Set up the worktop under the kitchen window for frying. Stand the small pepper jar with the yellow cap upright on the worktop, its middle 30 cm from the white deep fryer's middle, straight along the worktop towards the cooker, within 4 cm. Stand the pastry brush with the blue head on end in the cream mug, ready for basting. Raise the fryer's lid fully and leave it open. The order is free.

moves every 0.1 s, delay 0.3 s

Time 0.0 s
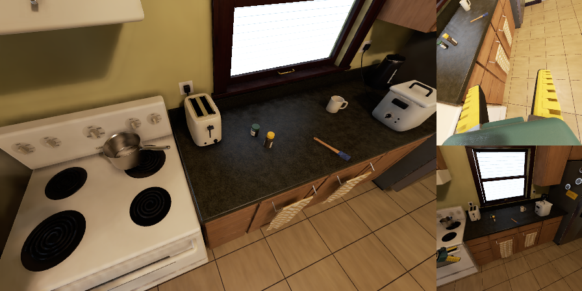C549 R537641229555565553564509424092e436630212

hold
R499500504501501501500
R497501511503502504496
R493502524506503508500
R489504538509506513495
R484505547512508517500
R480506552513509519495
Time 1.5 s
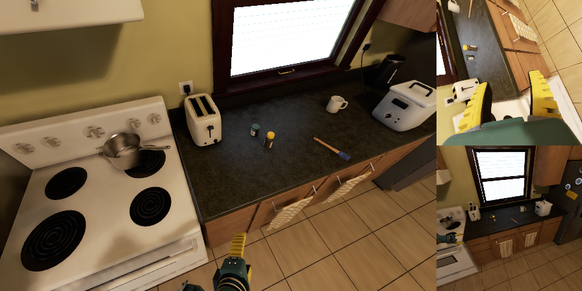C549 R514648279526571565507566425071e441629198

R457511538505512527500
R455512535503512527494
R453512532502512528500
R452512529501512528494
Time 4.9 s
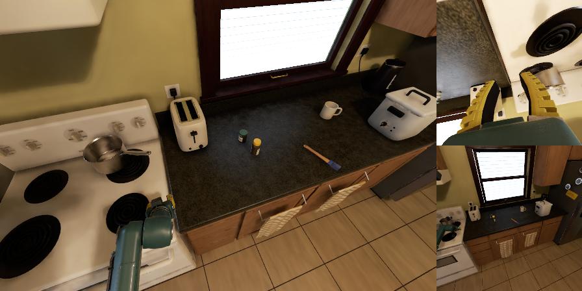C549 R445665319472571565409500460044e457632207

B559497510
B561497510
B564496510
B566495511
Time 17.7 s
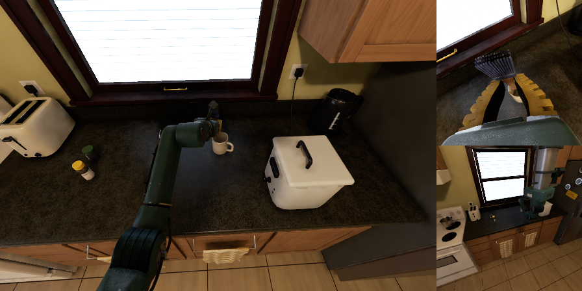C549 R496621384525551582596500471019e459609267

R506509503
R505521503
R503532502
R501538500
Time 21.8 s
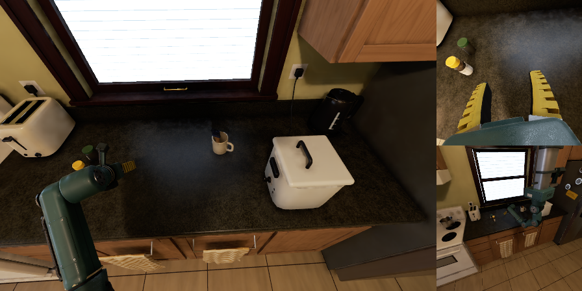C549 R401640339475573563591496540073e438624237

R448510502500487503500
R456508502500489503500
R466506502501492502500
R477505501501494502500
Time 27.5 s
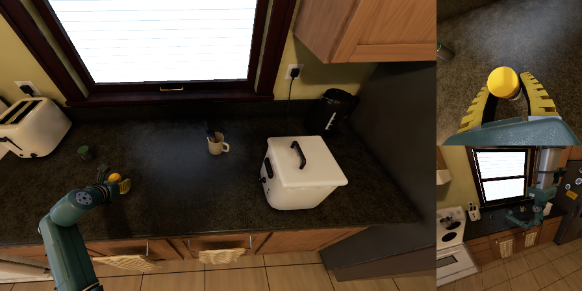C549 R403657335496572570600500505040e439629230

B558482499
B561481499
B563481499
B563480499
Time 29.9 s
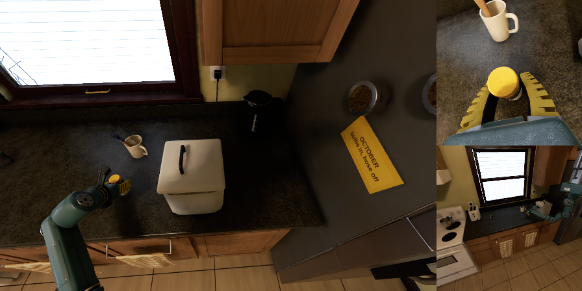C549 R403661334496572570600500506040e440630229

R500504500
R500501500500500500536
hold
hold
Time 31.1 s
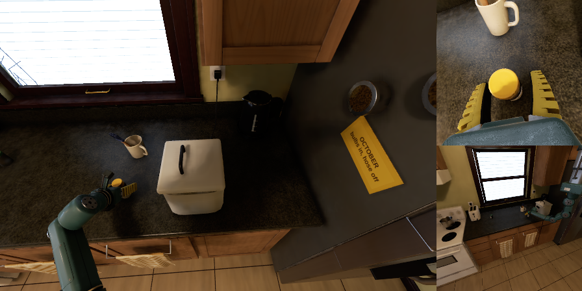C549 R402665334495572569600500507075e440631229

R500495495
R501488489
R503478481
R506468477500500500497
R513459479501500500500
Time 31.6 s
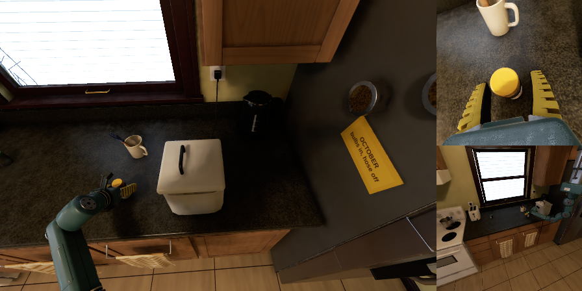C549 R402663332495572569600500507075e441631227

R520453484501500500495
R526450490
R528449495501500500496
R529450498
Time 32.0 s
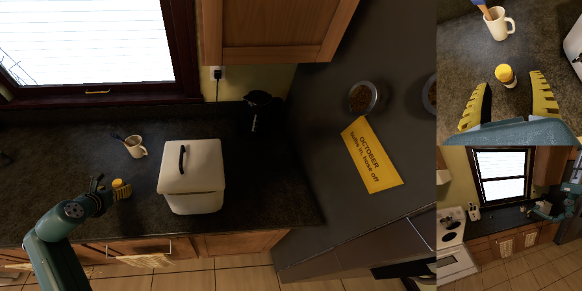C549 R408646323495571570600500507070e445630221

R531451498501501500497
R533452500
R535454500501500499495
R539457500
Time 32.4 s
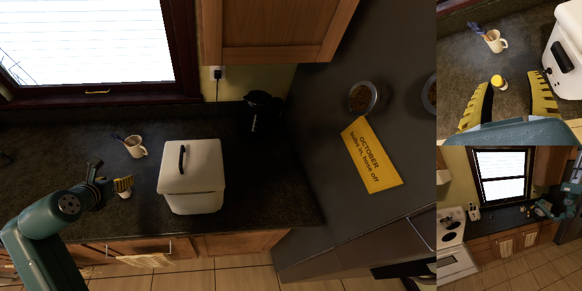C549 R421624321494570571600501507064e446626223

R543462500501501500494
R548471500502501500500
R552481500502501500494
R552493499502500500500
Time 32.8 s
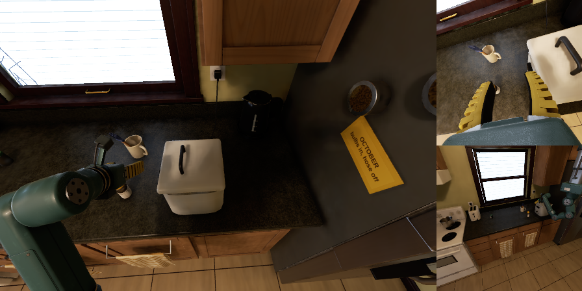C549 R438605321494569572600500507055e446620229

R548501500502500500496
R540505499
R531504500501501499500
R521503500501501499500
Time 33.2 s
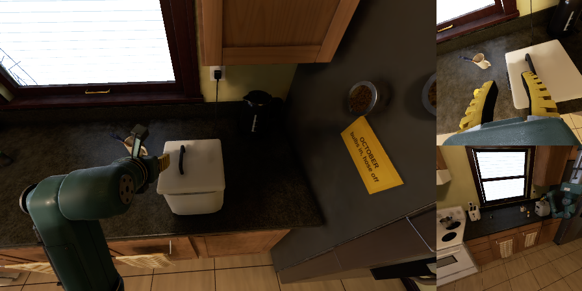C549 R460601321494567574600501508048e452619231

R512502500
R505501500
hold
hold
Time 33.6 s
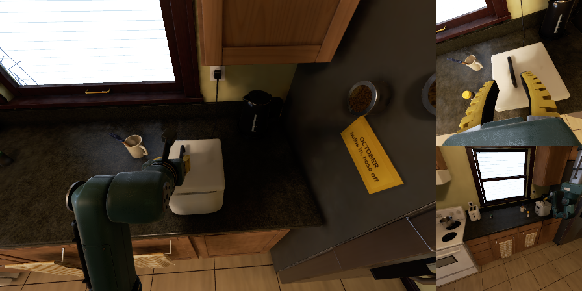C549 R470602321495566575600500507048e455620231

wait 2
R500503503
R500506508
R500511515
R500516522
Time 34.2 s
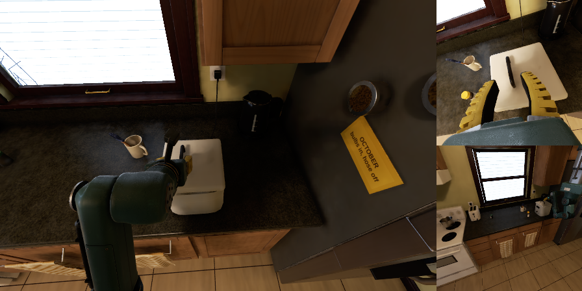C549 R471602321495566575600500507048e455620231

R500520524
R500520523
R499517520
R499513516
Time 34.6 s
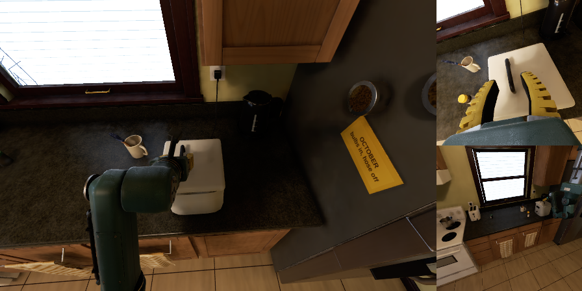C549 R471608328495566575600500507048e455621233

R499509510
R499506505
R500502503
hold
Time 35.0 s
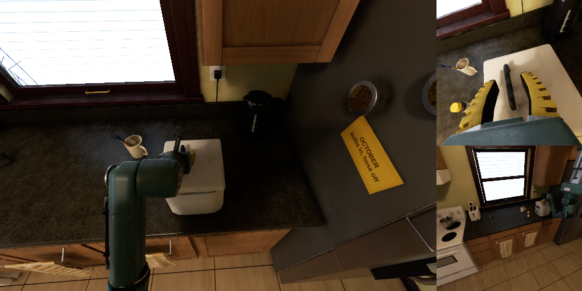C549 R470615337495566575600500507048e455621236

hold
R500501499500500500460
R500500499500500500460
R500500500500500500460
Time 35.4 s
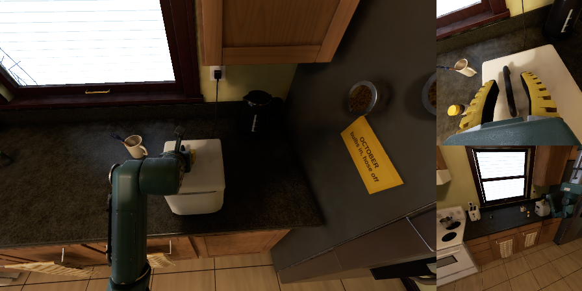C549 R470616338495566575600500507048e455621236

R500500500500500500465
hold
hold
R502501500500500500500
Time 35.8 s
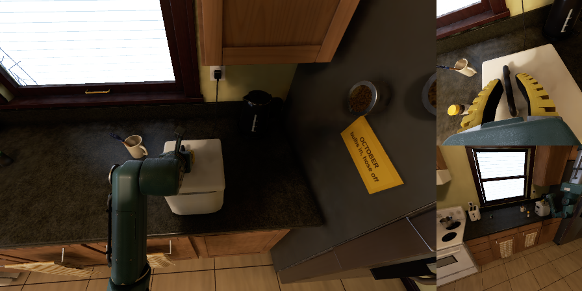C549 R470616338495566575600500507016e455622236

R501501501
hold
hold
R502499501500500501500
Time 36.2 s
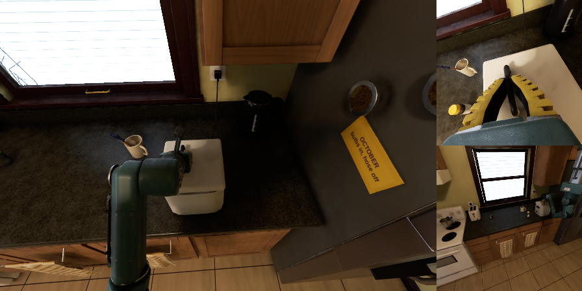C549 R470616337495565575600500507007e455622236

R502496501500500504500
R505491501499500507500
R508485501499501510500
R512477502500501513500
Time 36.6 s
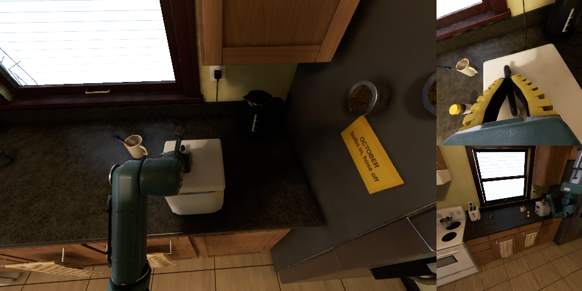C549 R470616337492566575600503507007e455621236

R515474502500501516500
R519476502499501520500
R523475502498500523500
R528475503498500525500
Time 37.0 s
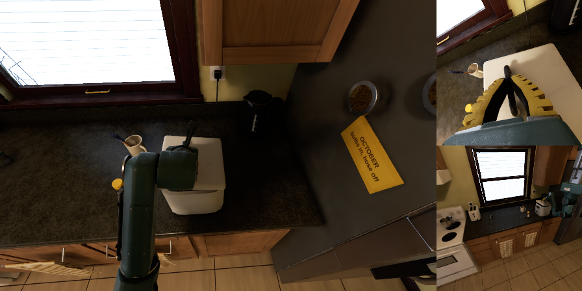C549 R474608338480564574597523507007e460617241

R531477503498501526500
R533481503498501526500
R535485503498501526500
R536489503498501525500
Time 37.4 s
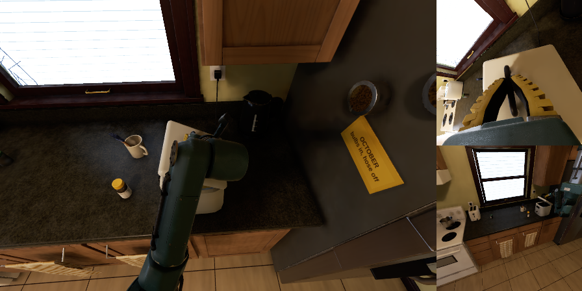C549 R484598338457553572581558506007e472610247

R537493503498500525500
R537497503498500526500
R537501503498501525500
R534504503498501524500
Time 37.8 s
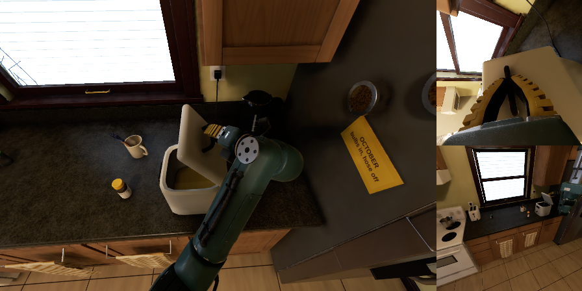C549 R499592339439534571552585504007e485604249

R531507502498500522500
R525507502498500518500
R519507502499500514500
R513505501499501510500
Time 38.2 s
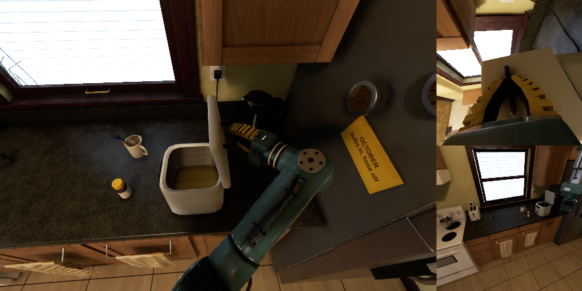C549 R514593340430511571518598502007e497599250

R507504501499501506500
R503502501
hold
hold
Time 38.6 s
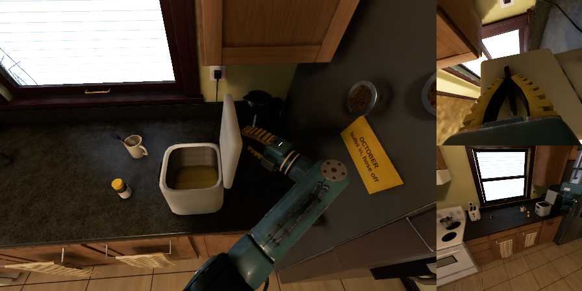C549 R520595341430501571502600500007e501597251

R500500500
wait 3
R500500500500500500533
hold
hold
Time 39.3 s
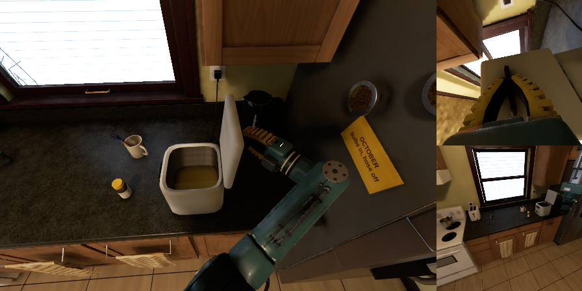C549 R520595341430501571501600500007e501597251

hold
hold
hold
R501500499
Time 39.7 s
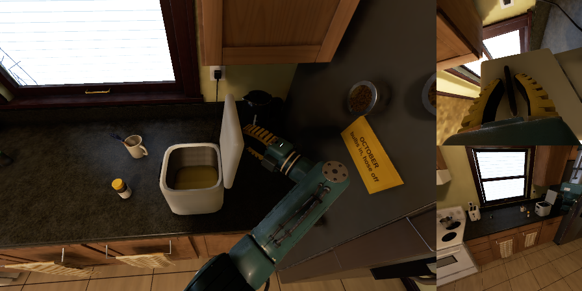C549 R520595341430501571501600500037e501597251

R503500496
R506501490
R509501482
R509500474
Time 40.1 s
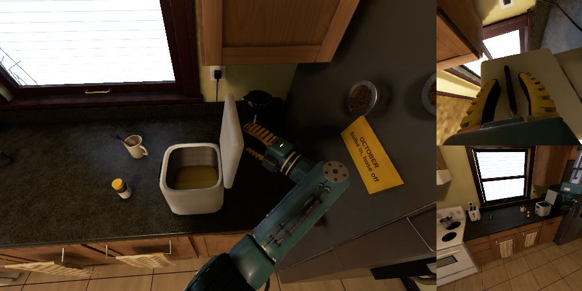C549 R521595340430501571501600500040e502597251

R508500467
R506500464500499500500
R505500466
R503500471
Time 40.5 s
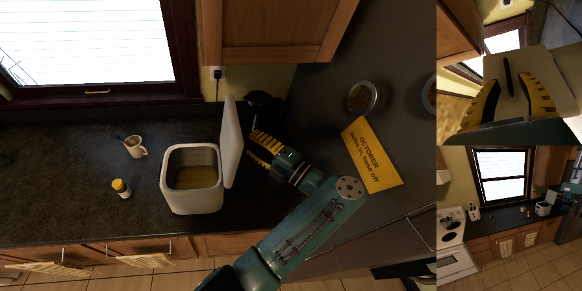C549 R524595329430501572502600500040e502601244

R502500476
R502500482
R502500489
R500500494
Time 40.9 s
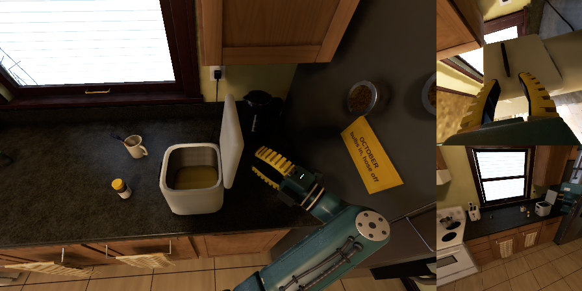C549 R526595316430501571502600500040e501604237

hold
hold
hold
hold
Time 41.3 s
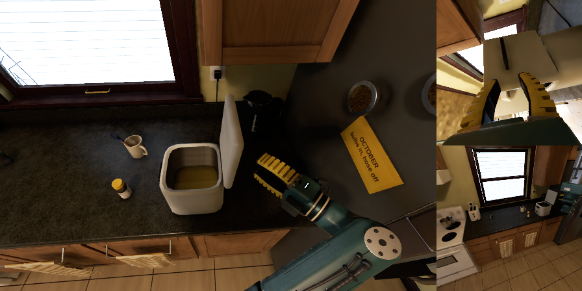C549 R526595313429501571502600500040e500605236

hold
hold
hold
hold
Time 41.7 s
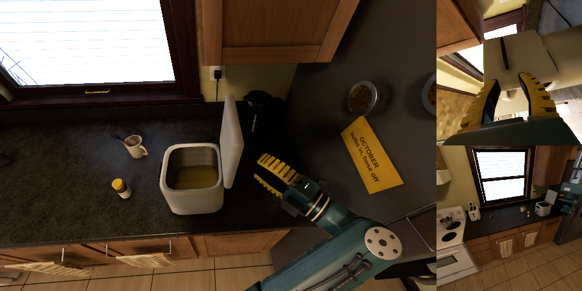C549 R526595313429501571501600500040e500605236

hold
hold
hold
hold
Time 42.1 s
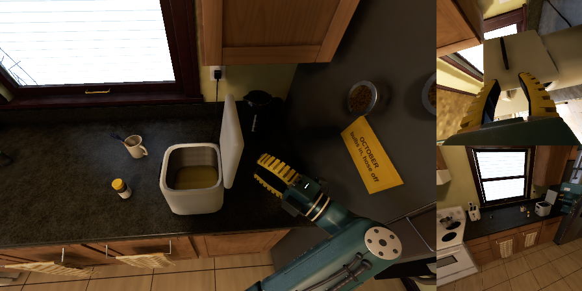C549 R526595313429501571501600500040e500605236

done
